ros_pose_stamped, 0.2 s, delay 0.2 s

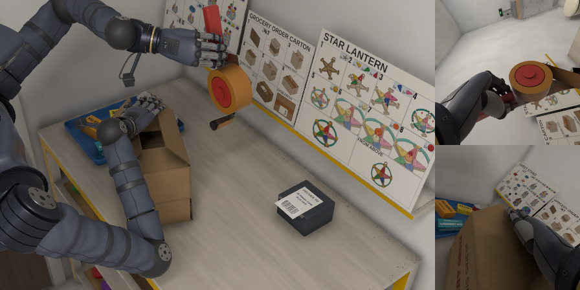R 439 140 1047, 30 30 -91, 65 63 42, 30, tips 55 104 74, 27 144 96, 4 154 102, -18 144 98, -40 123 85. L 569 -74 1357, 94 3 -34, -10 98 -18, 16, tips 16 -29 124, 22 -60 125, 4 -60 124, -11 -59 122, -27 -58 109. Base. Camera 28 -1054 1993, 38 69 -62, 88 -48 0
right_pose: {position: {x: 0.4391, y: 0.1399, z: 1.0472}, orientation: {x: 0.380, y: 0.899, z: 0.201, w: 0.082}}
right_gripper: {position: 0.0300}
right_thumb: {thumb_x: 0.0552, thumb_y: 0.1037, thumb_z: 0.0740}
right_index: {index_x: 0.0268, index_y: 0.1436, index_z: 0.0965}
right_middle: {middle_x: 0.0041, middle_y: 0.1540, middle_z: 0.1018}
right_ring: {ring_x: -0.0179, ring_y: 0.1445, ring_z: 0.0976}
right_little: {little_x: -0.0401, little_y: 0.1228, little_z: 0.0851}
left_pose: {position: {x: 0.5687, y: -0.0737, z: 1.3573}, orientation: {x: -0.093, y: 0.814, z: -0.044, w: 0.572}}
left_gripper: {position: 0.0157}
left_thumb: {thumb_x: 0.0160, thumb_y: -0.0291, thumb_z: 0.1240}
left_index: {index_x: 0.0216, index_y: -0.0599, index_z: 0.1252}
left_middle: {middle_x: 0.0040, middle_y: -0.0597, middle_z: 0.1245}
left_ring: {ring_x: -0.0115, ring_y: -0.0589, ring_z: 0.1218}
left_little: {little_x: -0.0269, little_y: -0.0578, little_z: 0.1089}
base: {forward: 0.0000, left: 0.0000, turn_left: 0.000}

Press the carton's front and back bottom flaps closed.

right_pose: {position: {x: 0.4024, y: 0.1461, z: 1.0115}, orientation: {x: 0.413, y: 0.890, z: 0.176, w: 0.082}}
right_gripper: {position: 0.0283}
right_thumb: {thumb_x: 0.0550, thumb_y: 0.1040, thumb_z: 0.0741}
right_index: {index_x: 0.0262, index_y: 0.1434, index_z: 0.0967}
right_middle: {middle_x: 0.0046, middle_y: 0.1522, middle_z: 0.1035}
right_ring: {ring_x: -0.0171, ring_y: 0.1445, ring_z: 0.0975}
right_little: {little_x: -0.0400, little_y: 0.1230, little_z: 0.0850}
left_pose: {position: {x: 0.5681, y: -0.0735, z: 1.3583}, orientation: {x: -0.094, y: 0.813, z: -0.046, w: 0.573}}
left_gripper: {position: 0.0010}
left_thumb: {thumb_x: 0.0203, thumb_y: -0.0689, thumb_z: 0.1050}
left_index: {index_x: 0.0196, index_y: -0.0380, index_z: 0.1152}
left_middle: {middle_x: 0.0047, middle_y: -0.0509, middle_z: 0.1205}
left_ring: {ring_x: -0.0115, ring_y: -0.0549, ring_z: 0.1208}
left_little: {little_x: -0.0259, little_y: -0.0549, little_z: 0.1082}
